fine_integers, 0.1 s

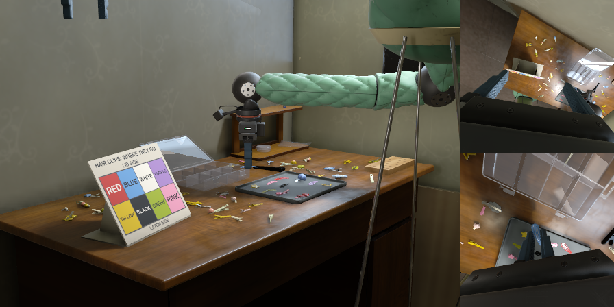R 624 -391 66, 0 0 -100, 41 -91 0, 13. L 850 -6 470, 0 0 -100, 0 -100 0, 110. Base. Camera -112 1153 450, 45 -87 -20, -89 -46 0
62429,-39069,6618,-30727,-6534,31,1317,84952,-609,47014,-31391,-10,27,11000,0,0,0

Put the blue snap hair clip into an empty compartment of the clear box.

68031,-38672,6736,-31341,-3022,12,1137,84949,-621,47020,-31401,-6,40,11000,2,4,4
